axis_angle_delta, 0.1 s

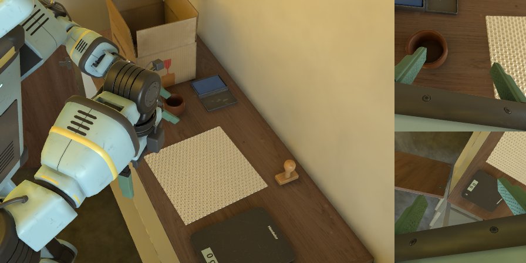R 427 64 1143, 0 0 -100, 0 100 0, 110. L 307 494 875, 54 38 -75, 57 -82 -1, 100. Camera 699 -421 1840, -21 64 -73, 94 34 2

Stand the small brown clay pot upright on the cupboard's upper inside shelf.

right position: 0.0 0.0 0.0
left position: 0.0 0.1 0.0; rotation: 0.00 0.00 1.00 1.0
